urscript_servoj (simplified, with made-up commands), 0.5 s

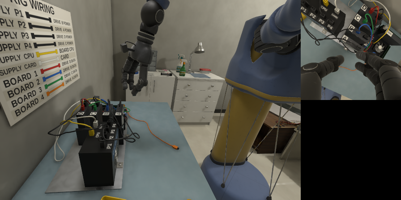R joints 116 24 88 111 62 8 -83, 268 -931 1052, -2 -24 -97, -85 -51 15, 27, tips 0 -28 177, 15 22 178, -15 22 178. Torso joints 684. Base. Camera 787 -901 1231, -91 9 -41, 7 100 7
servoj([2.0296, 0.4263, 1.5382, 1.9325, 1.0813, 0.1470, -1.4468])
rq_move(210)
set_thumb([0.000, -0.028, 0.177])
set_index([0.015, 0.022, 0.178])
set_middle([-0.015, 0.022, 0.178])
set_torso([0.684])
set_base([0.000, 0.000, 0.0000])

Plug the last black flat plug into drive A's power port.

servoj([1.9687, 0.5339, 1.5392, 1.7447, 1.1599, 0.3286, -1.6727])
rq_move(233)
set_thumb([0.000, -0.018, 0.174])
set_index([0.015, 0.015, 0.176])
set_middle([-0.015, 0.016, 0.176])
